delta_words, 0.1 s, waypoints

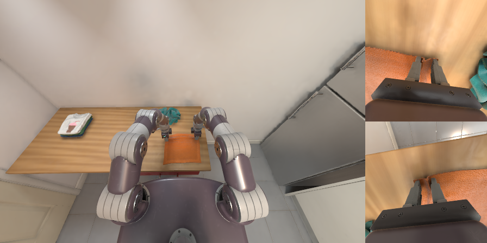R 109 849 506, 1 100 -1, 5 -1 -100, 27. L -127 849 494, 0 100 -1, -5 1 100, 28. Base. Head 0 52. Camera 1664, 0 79 62, 100 0 0

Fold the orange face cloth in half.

R down 4 near 4 tipnear 1 close 4 L down 4 near 4 tipaway 0 close 5 B500500500 E503500
